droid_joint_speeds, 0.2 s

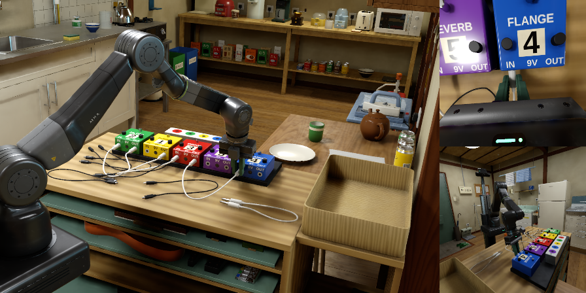R joints 13 60 54 8 53 -31, 733 -201 49, 24 6 -97, 23 -97 0, 13. Torso joints 449. Base. Camera -535 -970 720, 77 52 -37, 57 -82 5

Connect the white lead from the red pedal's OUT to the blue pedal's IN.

[-0.02, 0.06, -0.13, -0.01, 0.07, 0.04, 1.00, 0.000, 0.000, 0.000, 0.00]
